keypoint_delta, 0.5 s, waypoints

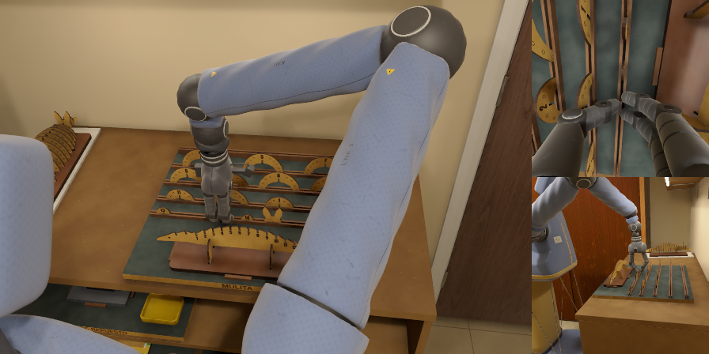R -135 855 877, 2 100 7, -15 7 -99, 0, tips 0 -12 177, 15 11 178, -15 11 179. Base. Camera 905, -2 65 76, 100 4 0

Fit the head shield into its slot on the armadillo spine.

R499482499500500496501499505t500529483i500477488m500477488 B500500500
